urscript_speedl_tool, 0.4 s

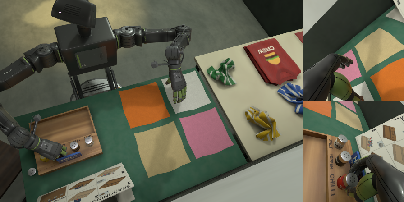R -331 1125 258, -1 100 0, 97 1 -23, 30, tips 15 23 124, 24 69 125, 6 68 125, -10 43 56, -22 42 51. L 220 1011 555, 0 100 0, -38 0 93, 96, tips 15 12 123, 21 -106 124, 4 -106 125, -13 -107 122, -28 -104 102. Base. Camera 1216, 10 89 44, 99 -11 0

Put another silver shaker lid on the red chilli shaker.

speedl(in_tool([0.001, -0.001, 0.010, 0.00, 0.00, 0.00]), a=5) # right
rq_move(215) # right
set_thumb([0.000, 0.000, 0.000]) # right
set_index([0.000, 0.000, 0.000]) # right
set_middle([0.000, 0.000, 0.000]) # right
set_ring([0.000, 0.000, 0.000]) # right
set_little([0.000, 0.000, 0.000]) # right
speedl(in_tool([0.000, 0.000, 0.000, 0.00, 0.00, 0.00]), a=5) # left
rq_move(0) # left
set_thumb([0.000, 0.000, 0.000]) # left
set_index([0.000, 0.000, 0.000]) # left
set_middle([0.000, 0.000, 0.000]) # left
set_ring([0.000, 0.000, 0.000]) # left
set_little([0.000, 0.000, 0.000]) # left
set_base([0.000, 0.000, 0.000])
